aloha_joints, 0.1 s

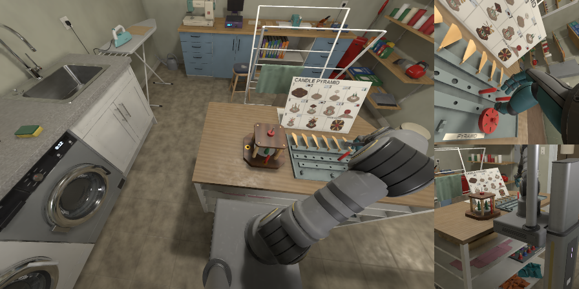R joints 51 33 3 88 8 20 -37, 439 -418 155, -10 -23 -97, 91 -41 0, 28, tips 12 19 105, 20 59 105, 6 60 105. Torso joints 587. Base. Camera 12 168 709, 58 6 -81, 11 -99 0
[0.892, 0.578, 0.045, 1.530, 0.146, 0.356, -0.649, 0.35, 0.012, 0.019, 0.105, 0.020, 0.059, 0.105, 0.006, 0.060, 0.105, 0.587, 0.000, 0.000, 0.000]

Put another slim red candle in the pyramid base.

[0.897, 0.581, 0.048, 1.526, 0.148, 0.358, -0.653, 0.35, 0.012, 0.019, 0.105, 0.020, 0.059, 0.105, 0.006, 0.059, 0.105, 0.587, 0.002, 0.010, 0.000]
